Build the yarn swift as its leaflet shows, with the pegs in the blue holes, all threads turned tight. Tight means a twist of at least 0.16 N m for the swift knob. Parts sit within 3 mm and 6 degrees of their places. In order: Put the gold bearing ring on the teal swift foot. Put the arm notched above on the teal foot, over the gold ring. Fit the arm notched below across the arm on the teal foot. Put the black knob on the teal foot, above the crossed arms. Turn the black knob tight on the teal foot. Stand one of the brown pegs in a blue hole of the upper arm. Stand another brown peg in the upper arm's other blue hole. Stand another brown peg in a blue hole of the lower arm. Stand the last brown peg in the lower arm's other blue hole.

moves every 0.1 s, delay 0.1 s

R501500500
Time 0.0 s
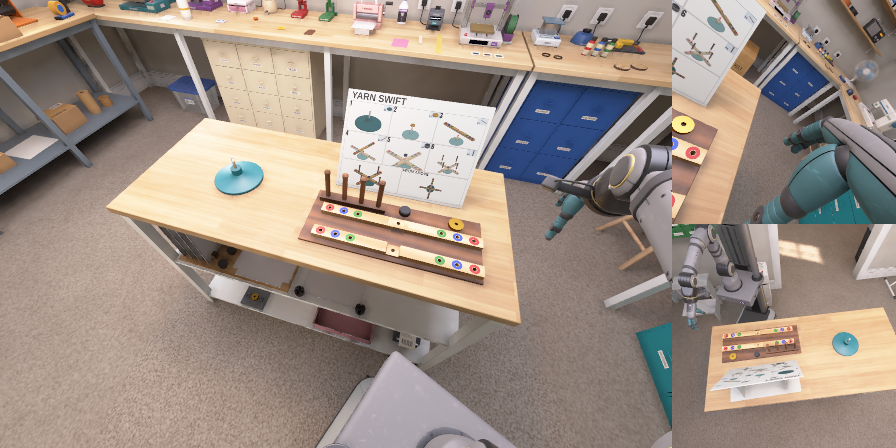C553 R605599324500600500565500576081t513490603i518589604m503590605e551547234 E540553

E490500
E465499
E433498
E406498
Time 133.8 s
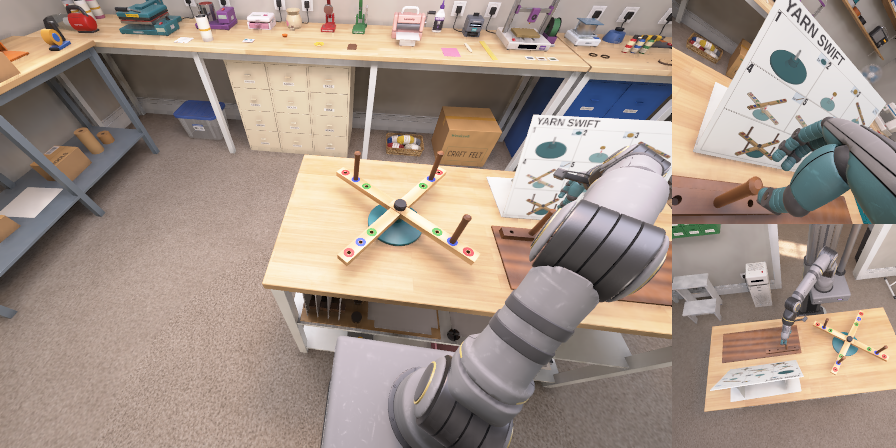C552 R643618359502600503564496577029t513518605i520560606m505560605e568558286 E508552

hold
R500501500
hold
hold
R500507501
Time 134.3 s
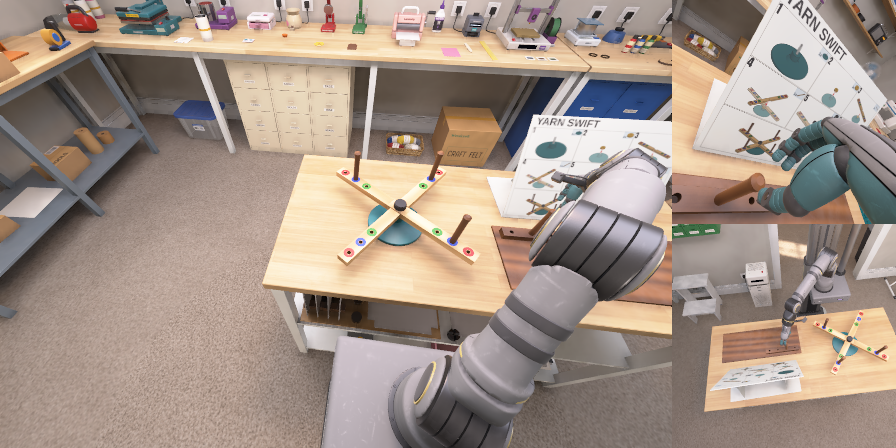C552 R644620359502600503565496576029t513518605i520560606m505560605e569559287 E508552

R499514501
R499523501
R499526501t500503500i500496500m500497500
R500524501t500505500i500494500m500495500
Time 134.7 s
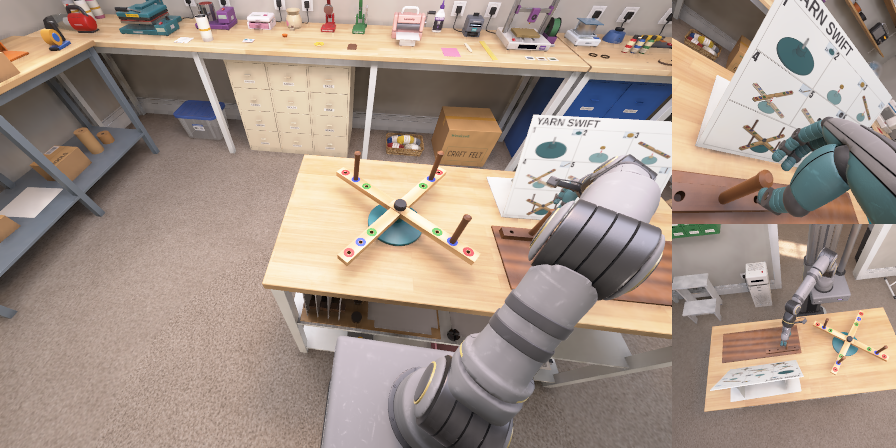C552 R644624359502600503565496576029t513518605i520560606m505560605e569559287 E508552

R500518500t500505500i500494500m500495500
R500511500t500505500i500494500m500495500
Rt500505500i500494500m500495500
Rt500504500i500494500m500495500
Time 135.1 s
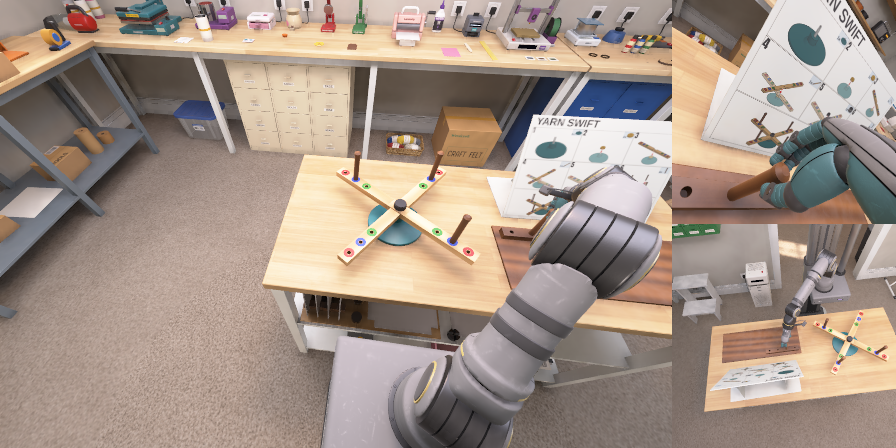C552 R644630359502600503565496576017t513524605i520553606m505554605e570560288 E508552

Rt500505500i500493500m500495500
Rt500505500i500493500m500495500
Rt500501499i499496499m500499499
Rt500506498m500498498
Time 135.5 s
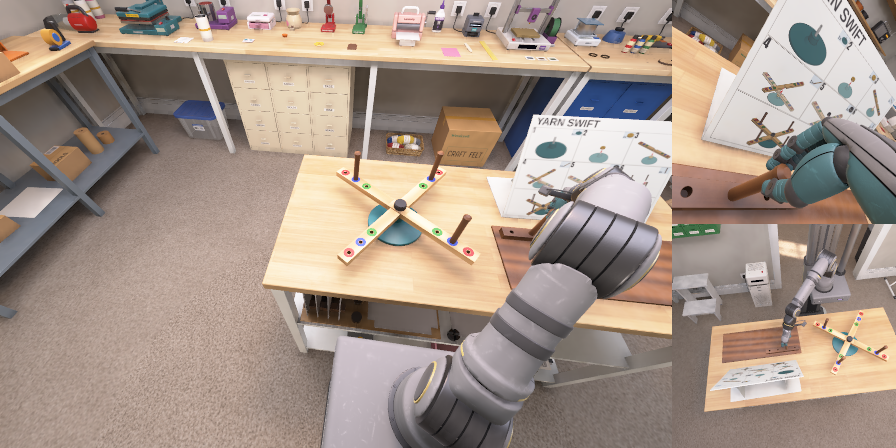C552 R644630359502600503565496576009t513527605i521547607m505550606e570560288 E508552

Rt501511496i498496497m500496497
Rt501514496m500495498
Rt501512496i499495498
Rm500494498
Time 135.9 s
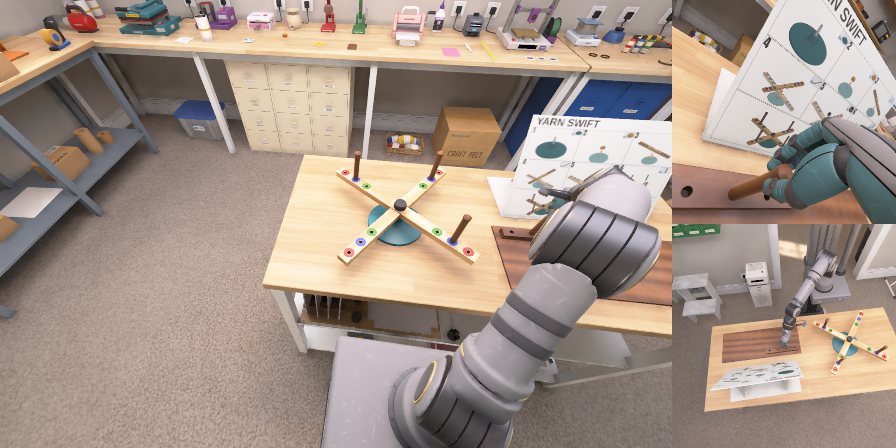C552 R644630359502600503565496576008t513528604i520547605m505550605e570560288 E508552

Ri499494498
hold
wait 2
R499500500
hold
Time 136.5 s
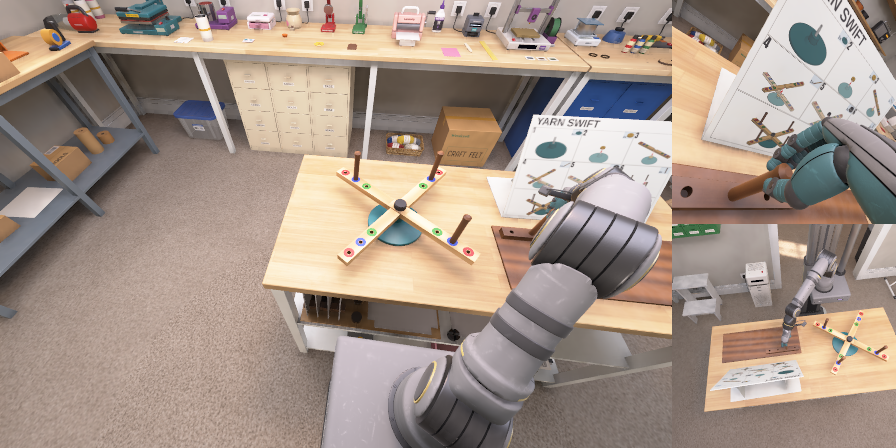C552 R643630359502600503565496576008t513528604i521546605m505550605e570560288 E508552

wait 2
R500489500
R499476500
R494459501500497500500
R485449502500495500500
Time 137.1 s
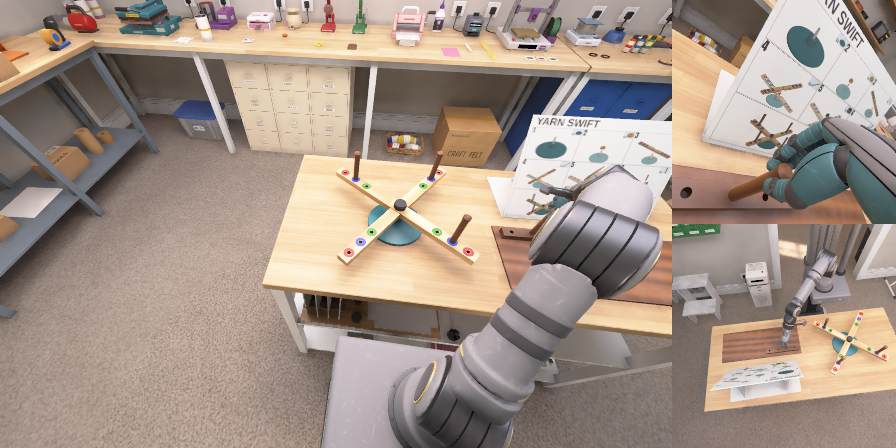C552 R643628359502600503565496576008t513528604i521546605m505550605e570560288 E508552

R469449503500492500500
R453456505500491500500
R440467506500490500500
R432477507500489500500
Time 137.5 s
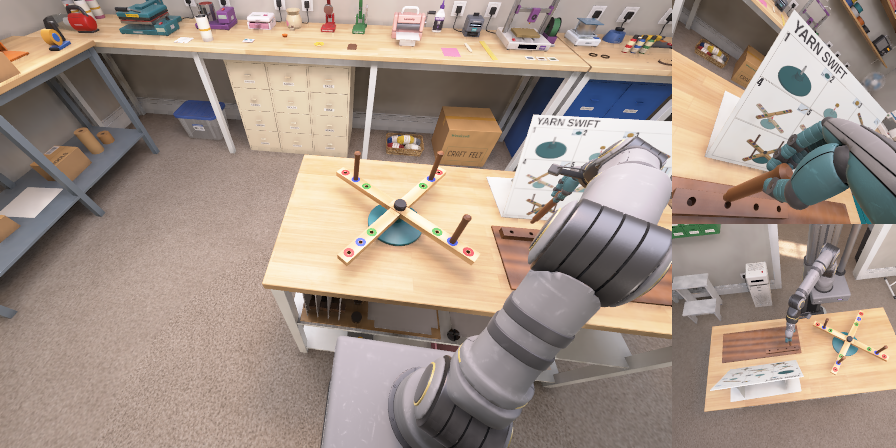C552 R636613360502600503559496580008t513528604i521546605m505551605e564555283 E508552

R428486507500489501500
R426492507499489501500
R426496507499489501500
R425499505499489500500
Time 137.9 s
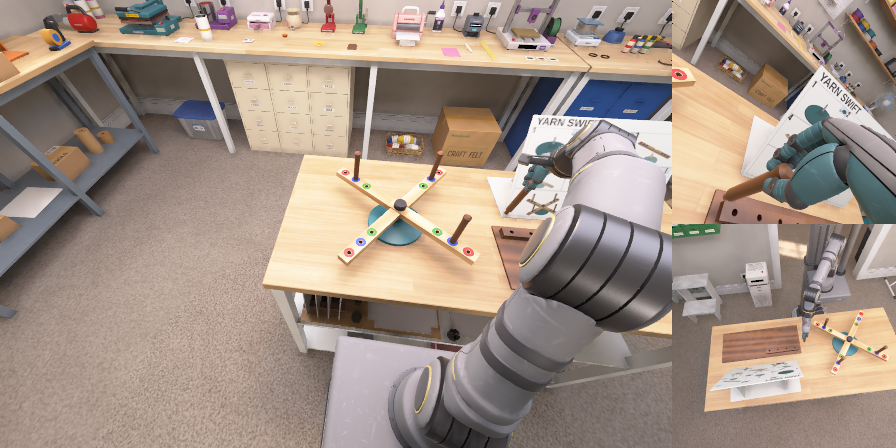C552 R614609364502600504548496588008t513528604i521546605m505551605e556551276 E508552

R426500502500489500500
R426500498500489500500
R426500494500489501500
R426500491500489501500
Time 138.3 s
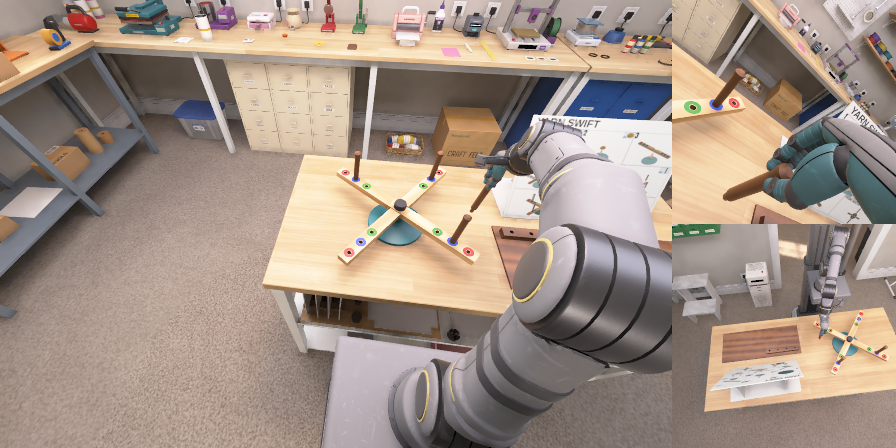C552 R591609365502600503538496593008t513528604i521546605m505551605e550548268 E508552

R426500488500489500500
R427500485500489500500
R428500483499489500500
R429500481499489501500t502510497m500493497
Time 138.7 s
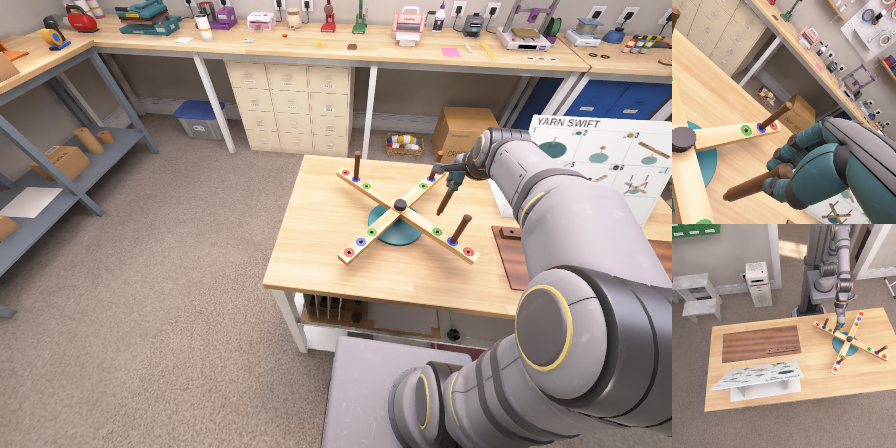C552 R567609361502600504526496596008t513528604i521546605m505551605e546546259 E508552

R429500479499488501500
R430500477500489501500
R430500475500489500500
R432500475500489500500
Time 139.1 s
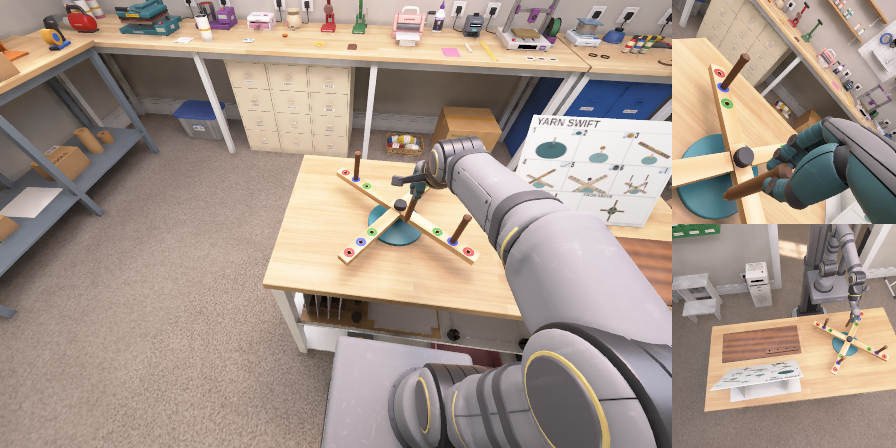C552 R545609355501600504514496599008t514528604i521546605m506550605e544546250 E508552

R437500476500490500500
R445500479499491500500
R458500484499493501500
R471500490499495501500
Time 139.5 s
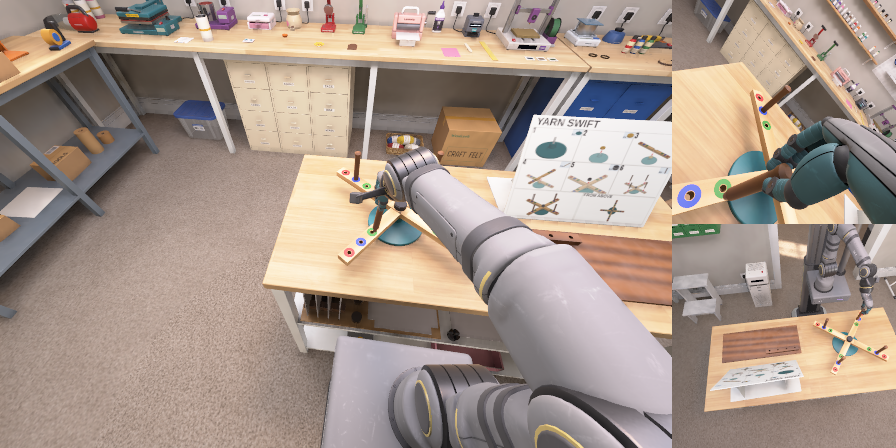C552 R524609347501600504504496600008t514528604i521546605m506550605e543547244 E508552

R484500494
hold
hold
hold
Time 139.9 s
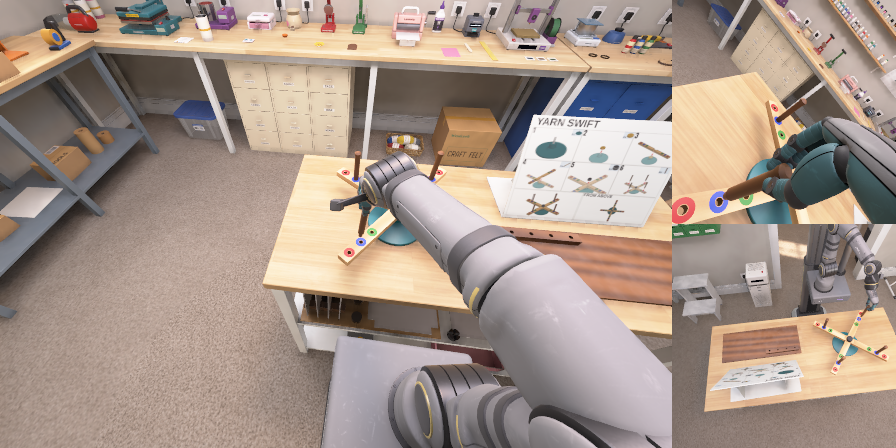C552 R517609344500600503499497600008t514528604i521546605m506550605e543547243 E508552

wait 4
R502500502
hold
hold
hold
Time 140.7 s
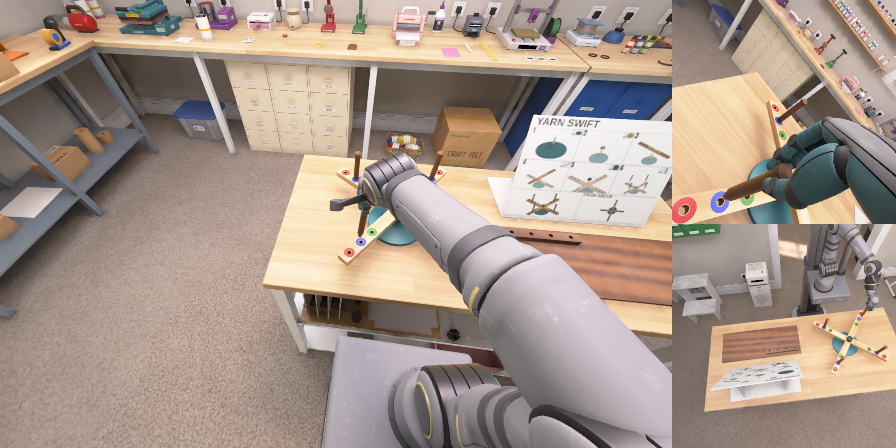C552 R517609345500600503499497600008t514528604i521546605m506550605e543547244 E508552

hold
R501506500501500499500
R501513500501500497500
R501516500
R500515500500500497500
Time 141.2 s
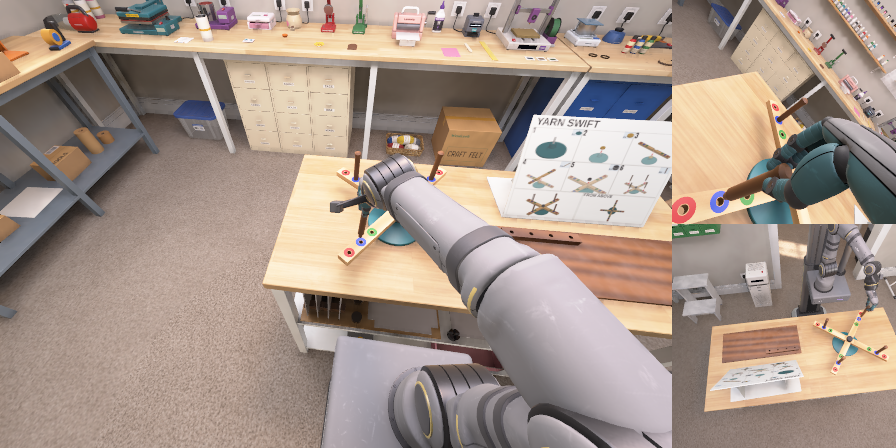C552 R517611345501600504499496600008t514528604i521546605m506550605e543547244 E508552

R501512500
R500511500
R501510501
R501511501
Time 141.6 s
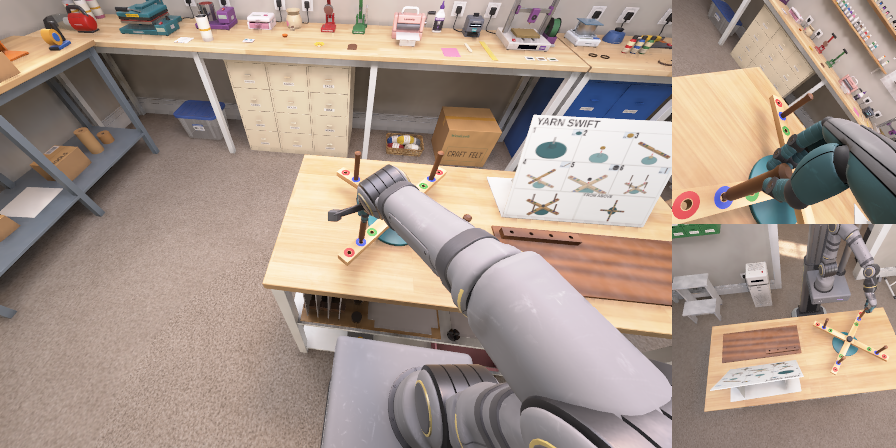C552 R517615344504600504499496600008t514528604i521546605m506550605e542547245 E508552

R501511501
R501510500
R501507500
hold
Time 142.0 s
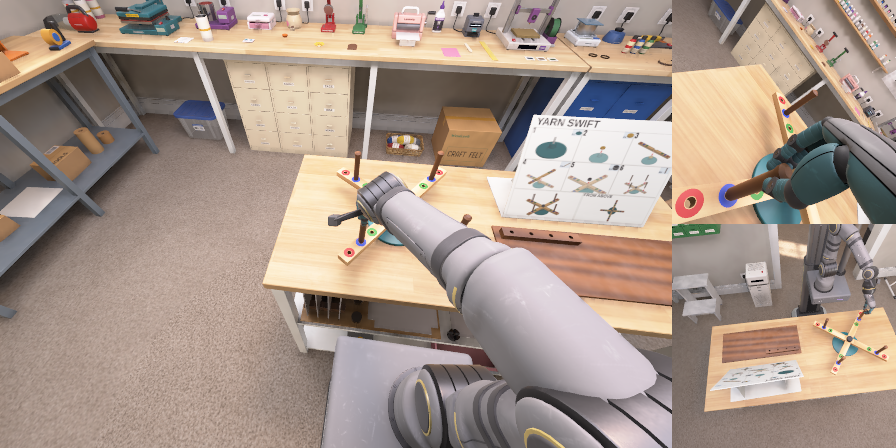C552 R517618344504600504499496600008t514528604i521546605m506550605e542547246 E508552

hold
hold
Rt500510497i499496499m499493497
hold
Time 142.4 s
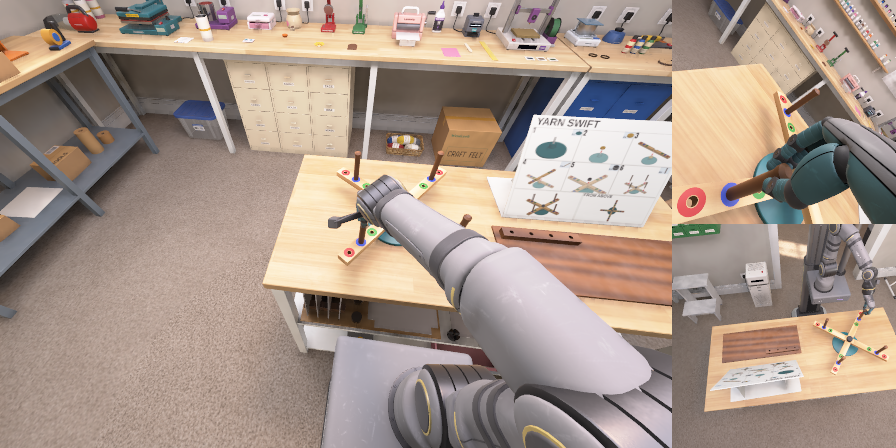C552 R517619344504600504499496600008t514528604i521546605m506550605e542547246 E508552

Rt500508498i499497499m499494498
Rt500503499i499499499m500498499
Rt500499500i500501500m501501500
Rt500499500m501502500
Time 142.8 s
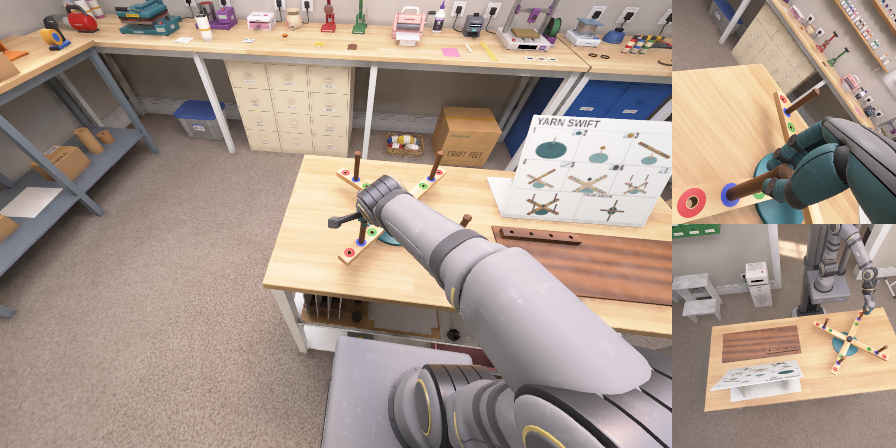C552 R517619344504600504499496600009t513527604i520547605m505550605e542547246 E508552

Rt500498500i500502500m501502500
Rt500498500i500503500m500502500
Rt500494500i500507500m500505500
Rt500490500i500513500m500510500
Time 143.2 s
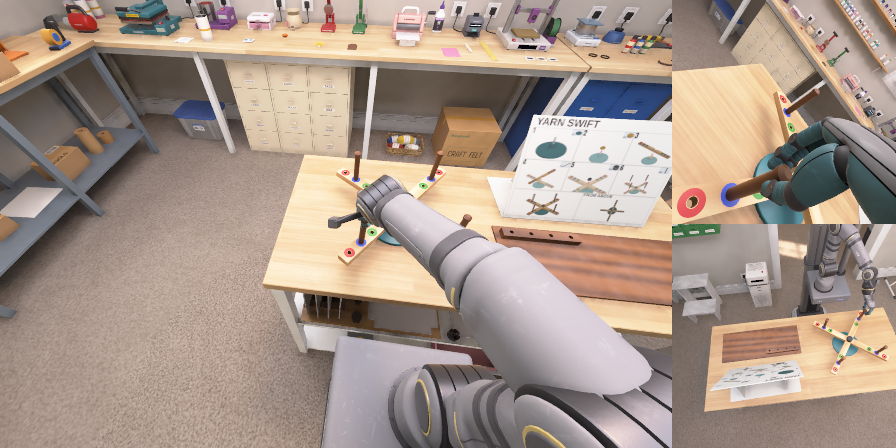C552 R517619344504600504499496600014t513525604i521550606m506553605e542547246 E508552

Rt500492500
Rm499505500
Rm499502500
hold
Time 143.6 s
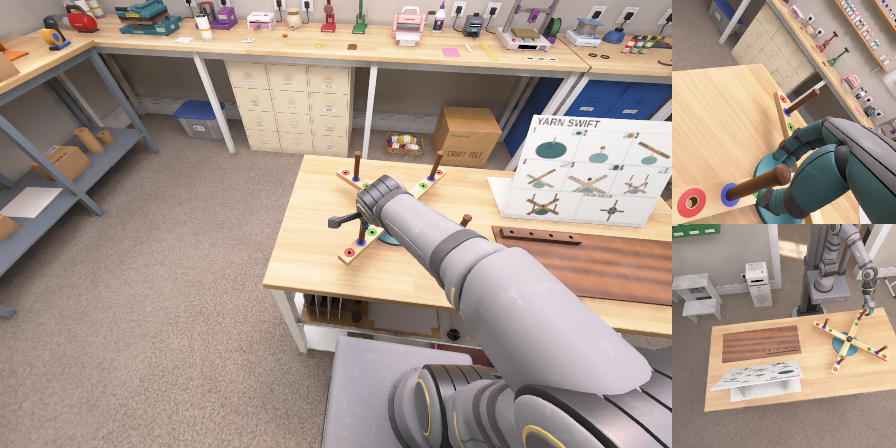C552 R517619344504600504499496600033t513517604i521561606m505562606e542547246 E508552

R501498501
R501490501
R501479501i499500500
R500464501
R500451500
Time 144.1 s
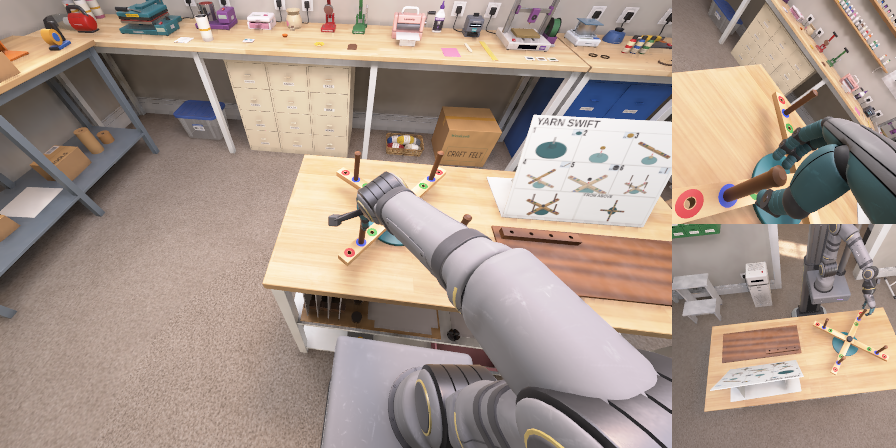C552 R517617344504600504499496600033t513516604i520562606m505562606e542547246 E508552

R501444500
R500443500
R501453500
R501465500
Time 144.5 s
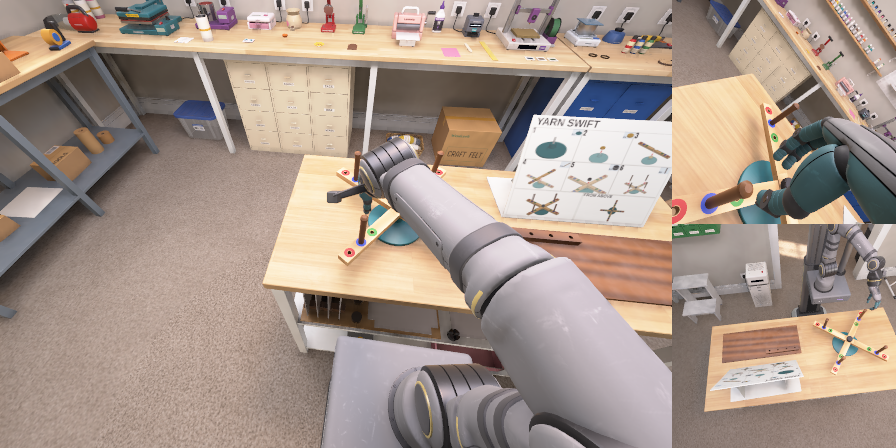C552 R517601345504600504499496600033t513516604i520562606m505562606e543547242 E508552

R501480500
hold
hold
hold
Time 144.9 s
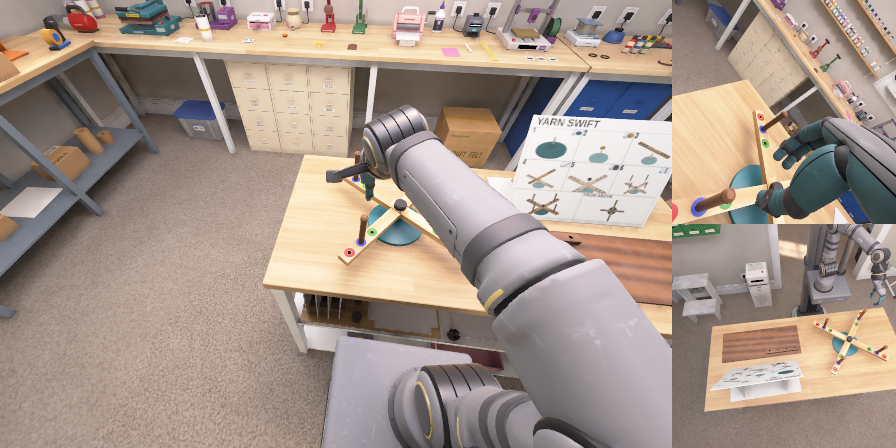C552 R517593344504600504499496600033t513516604i520562606m505562606e543547242 E508552

hold
hold
hold
hold
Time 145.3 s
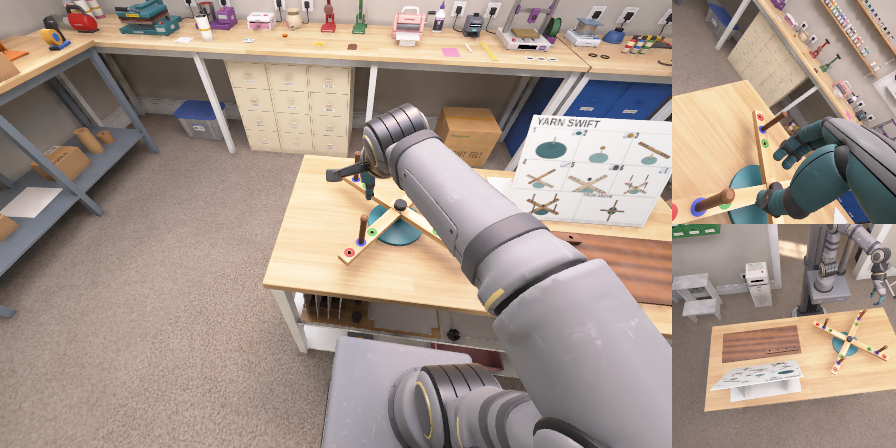C552 R517592344504600504499496600033t513516604i520562606m505562606e543547242 E508552

hold
hold
hold
hold
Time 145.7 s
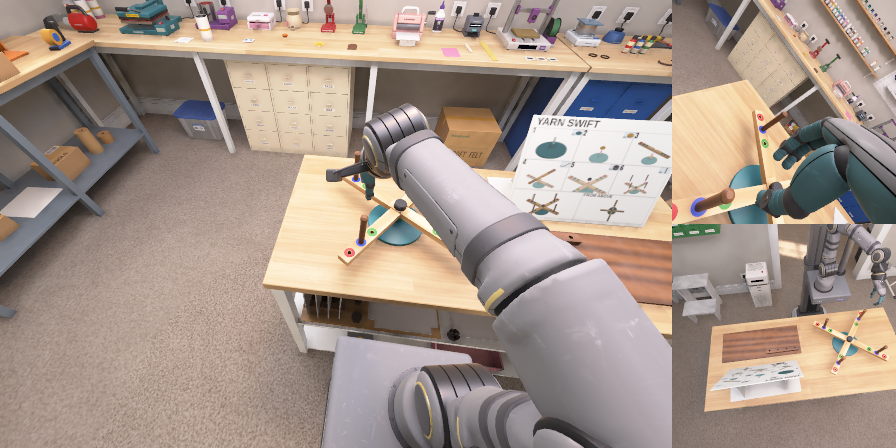C552 R517592344504600504499496600033t513516604i520562606m505562606e543547242 E508552

done
